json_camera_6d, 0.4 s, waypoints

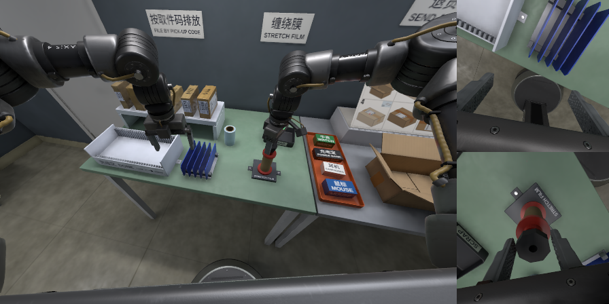R 170 -20 603, 0 67 74, -62 58 -52, 51. L -190 -20 537, 0 67 74, 100 -4 3, 110. Base. Camera 598, 0 -67 -74
{"right": {"position": [0.170, -0.020, 0.603], "rotation": [0.782, 0.462, -0.419, -0.624, 0.582, -0.522], "gripper": 0.051}, "left": {"position": [-0.190, -0.020, 0.537], "rotation": [-0.047, -0.740, 0.670, 0.999, -0.035, 0.031], "gripper": 0.110}, "base": [0.000, 0.000, 0.000]}

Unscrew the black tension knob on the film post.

{"right": {"position": [0.170, -0.020, 0.603], "rotation": [0.144, 0.734, -0.664, -0.990, 0.109, -0.094], "gripper": 0.029}, "left": {"position": [-0.190, -0.019, 0.537], "rotation": [-0.047, -0.741, 0.670, 0.999, -0.035, 0.031], "gripper": 0.110}, "base": [0.000, 0.000, 0.000]}
